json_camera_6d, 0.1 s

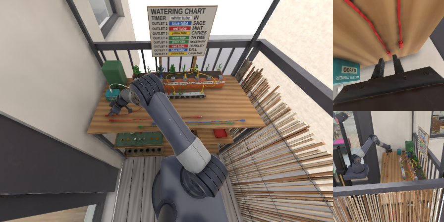R -398 7 796, -70 44 56, 3 81 -59, 26. Base. Camera 697, 0 -58 -81
{"arm": {"position": [-0.398, 0.007, 0.796], "rotation": [0.709, 0.397, 0.583, 0.032, 0.808, -0.589], "gripper": 0.026}, "base": [0.000, 0.000, 0.000]}

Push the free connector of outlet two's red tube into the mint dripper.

{"arm": {"position": [-0.401, 0.008, 0.797], "rotation": [0.709, 0.397, 0.583, 0.032, 0.808, -0.589], "gripper": 0.026}, "base": [0.000, 0.000, 0.000]}
